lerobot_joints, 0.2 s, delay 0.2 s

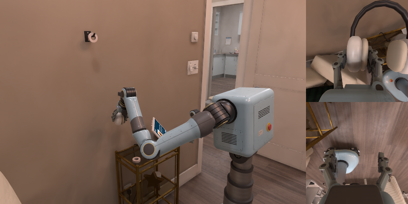R joints 29 0 86 0 -115 0, 496 -241 641, -11 0 -99, 0 -100 0, 104. L joints 49 44 104 -132 106 -8, 582 440 986, 57 -3 -82, -28 -95 -16, 50. Torso joints 303. Camera -445 1075 1451, 71 -64 -29, -67 -74 -1
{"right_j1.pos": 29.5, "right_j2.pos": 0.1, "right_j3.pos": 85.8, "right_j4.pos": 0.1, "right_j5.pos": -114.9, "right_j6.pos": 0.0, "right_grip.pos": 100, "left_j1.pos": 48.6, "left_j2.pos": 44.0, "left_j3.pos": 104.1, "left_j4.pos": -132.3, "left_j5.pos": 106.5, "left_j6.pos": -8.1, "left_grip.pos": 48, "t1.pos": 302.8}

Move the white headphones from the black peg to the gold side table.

{"right_j1.pos": 29.5, "right_j2.pos": 0.1, "right_j3.pos": 85.8, "right_j4.pos": 0.2, "right_j5.pos": -114.9, "right_j6.pos": 0.0, "right_grip.pos": 100, "left_j1.pos": 45.4, "left_j2.pos": 34.1, "left_j3.pos": 95.1, "left_j4.pos": -141.0, "left_j5.pos": 108.0, "left_j6.pos": -9.9, "left_grip.pos": 36, "t1.pos": 302.9}
